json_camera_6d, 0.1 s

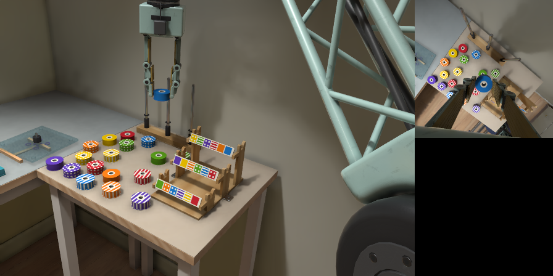R -137 -150 1065, -7 89 44, 100 8 0, 50. Base. Camera 596, 7 -89 -44
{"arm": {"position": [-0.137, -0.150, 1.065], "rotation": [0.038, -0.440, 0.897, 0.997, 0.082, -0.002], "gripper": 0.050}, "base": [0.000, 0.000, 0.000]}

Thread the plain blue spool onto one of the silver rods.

{"arm": {"position": [-0.098, -0.187, 1.079], "rotation": [0.091, -0.439, 0.894, 0.994, 0.098, -0.053], "gripper": 0.046}, "base": [0.000, 0.000, 0.000]}
